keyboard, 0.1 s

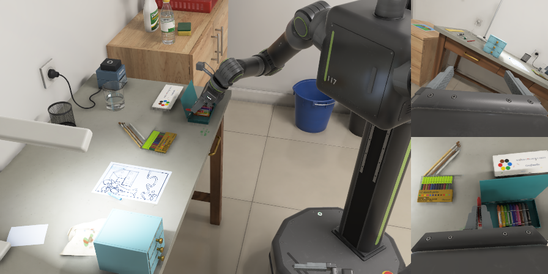R -42 856 1325, -59 80 14, 24 0 97, 7. L 212 889 591, -99 7 10, 7 -35 94, 110. Camera 926, 0 60 80, 100 1 0

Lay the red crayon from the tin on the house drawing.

R> a11 r1 s19 x7
